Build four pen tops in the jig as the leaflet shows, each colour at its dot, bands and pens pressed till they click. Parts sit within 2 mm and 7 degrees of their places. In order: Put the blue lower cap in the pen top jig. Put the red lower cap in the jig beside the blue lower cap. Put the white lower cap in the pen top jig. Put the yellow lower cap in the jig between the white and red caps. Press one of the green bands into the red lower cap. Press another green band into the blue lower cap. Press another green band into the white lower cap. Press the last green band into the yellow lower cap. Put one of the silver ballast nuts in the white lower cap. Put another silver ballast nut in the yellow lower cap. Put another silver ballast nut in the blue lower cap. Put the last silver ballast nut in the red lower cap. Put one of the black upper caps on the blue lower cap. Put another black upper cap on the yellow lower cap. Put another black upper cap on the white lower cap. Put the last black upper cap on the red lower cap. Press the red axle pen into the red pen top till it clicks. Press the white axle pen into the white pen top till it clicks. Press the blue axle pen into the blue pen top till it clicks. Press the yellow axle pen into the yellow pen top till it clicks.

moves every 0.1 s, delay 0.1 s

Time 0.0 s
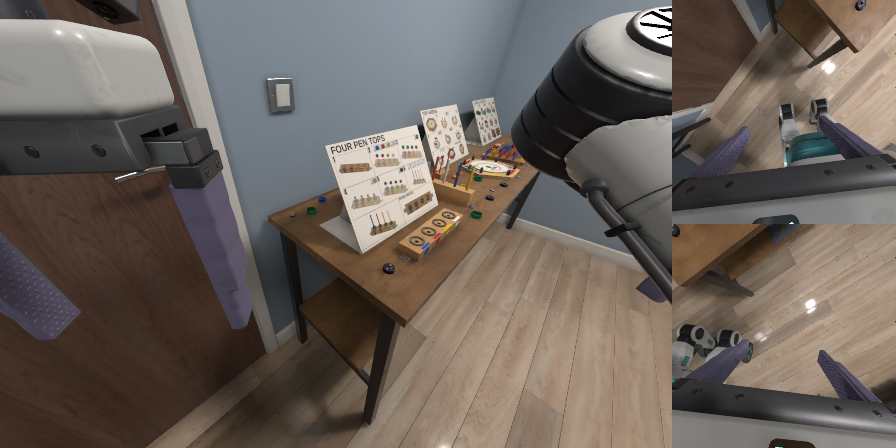C534 R621561302500600500600500506128e547505296 L464541279500600500600500506128e394487253 E496534

hold
R500498500 L500498500
R500494500e500494500 L500494500e500494500
R500488500e500487500 L500488500e500487500
R500482500e500482500 L500482500e500482500
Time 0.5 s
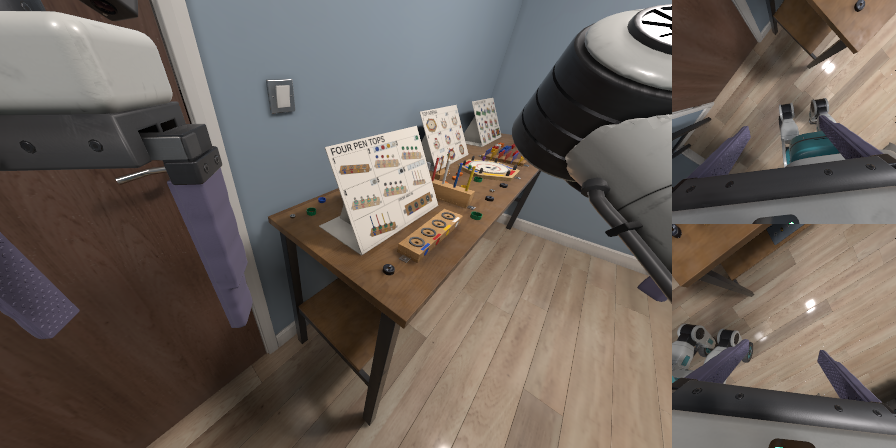C534 R621561302500600500600500506128e547506296 L464541279500600500600500506128e394488253 E496534

R500478500e500480500 L500478500e500480500
R500475500e500478499 L500475500e501478500
R500476500e500478499 L500476500e501478500
R500478500e500479500 L500478500e500479500
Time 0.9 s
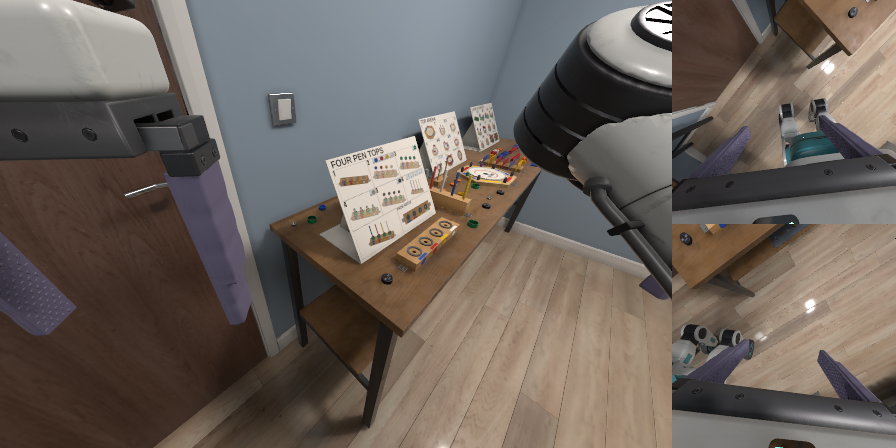C534 R621560302500600500600500506128e547506296 L464540279500600500600500506128e395488253 E496534

R500480500e500479500 L500480500e500479500
R500480500e500479500 L500480500e500479500
R500479500e500479500 L500480500e500479500
R500479500e500479500 L500479500e500479500
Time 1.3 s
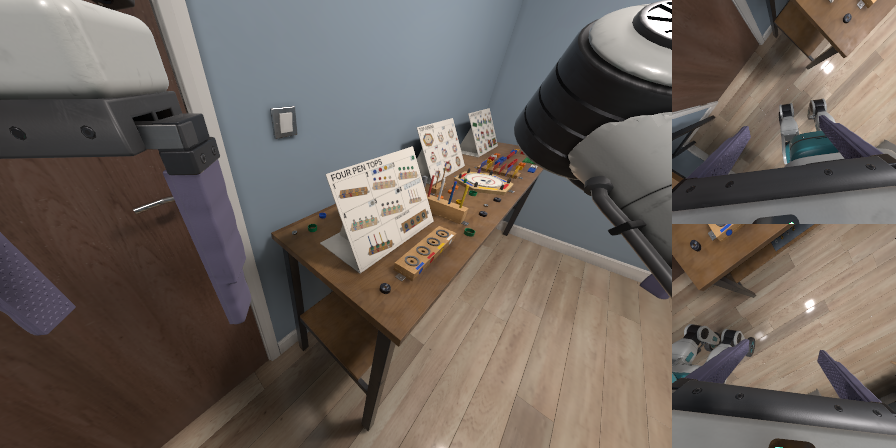C534 R621560302500600500600500506128e547505295 L464540279500600500600500506128e395488253 E496534

R500479500e500479500 L500479500e500479500
R500480500e500480500 L500480500e500480500
R500481500e500480500 L500481500e500480500
R500481500e500480500 L500481500e500480500
